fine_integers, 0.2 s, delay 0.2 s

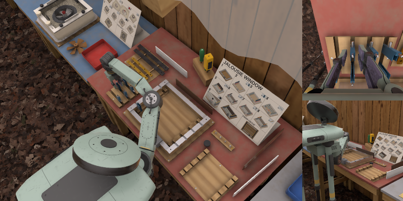R 471 569 69, 0 0 -100, 100 0 0, 30. Base. Camera 117 -482 1520, 25 47 -85, 77 -63 -12
47095,56880,6891,22195,22213,-24,3023,0,0,0

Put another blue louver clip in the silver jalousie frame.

47099,56883,6876,22192,22220,-21,24,-1,0,0
